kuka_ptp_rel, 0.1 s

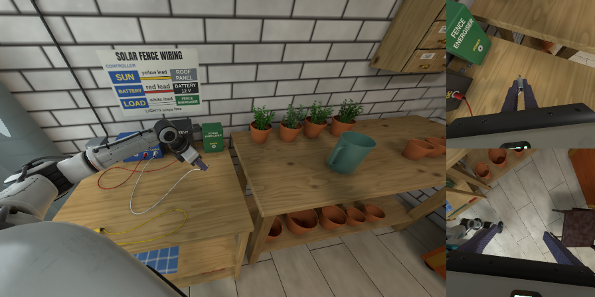R joints 115 -13 81 100 64 99 89, 340 -489 1122, 0 0 -100, 0 -100 0, 128. L joints 28 65 -29 105 66 -70 5, 518 360 878, 43 -17 -89, -36 -93 0, 13. Torso joints 371. Base. Head 30 38. Camera 145 43 1353, 69 39 -61, 50 -87 0

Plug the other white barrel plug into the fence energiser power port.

L: PTP_REL {A1 1.19, A2 -1.84, A3 -0.65, A4 -0.49, A5 -3.19, A6 -1.40, A7 4.59}
L: GRIP(0.0)
